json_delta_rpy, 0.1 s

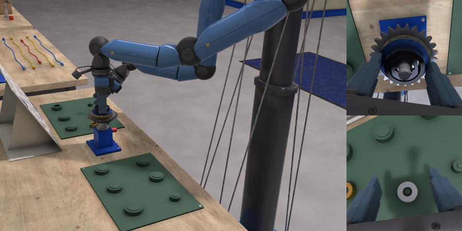R 458 -483 74, 63 -22 -74, -33 -94 0, 71. L 543 -192 164, 0 0 -100, -30 -95 0, 66. Base. Camera 1062 1208 782, -46 -79 -40, -87 49 3

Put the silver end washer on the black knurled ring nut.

{"left": {"rotation": {"roll": 0.0, "pitch": 0.0, "yaw": 12.7}}}
